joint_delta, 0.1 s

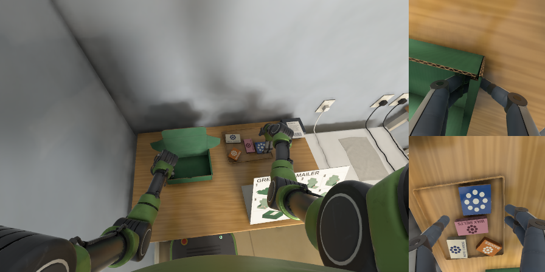R joints 23 16 59 25 -40 144, 579 -393 77, 0 4 -100, -100 1 0, 99, tips 0 -59 146, 12 58 147, -12 58 147. L joints -15 4 68 -30 -83 -59, 457 157 31, 8 -14 -99, -12 98 -15, 4, tips 0 11 143, 12 -9 146, -12 -12 146. Torso joints 833. Base. Camera 101 -8 1023, 51 -5 -86, -10 -99 0

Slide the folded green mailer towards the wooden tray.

R501510471488527515501t500500500i500500500m500500500 L500500501501499500496t500491496i500510495m500509497
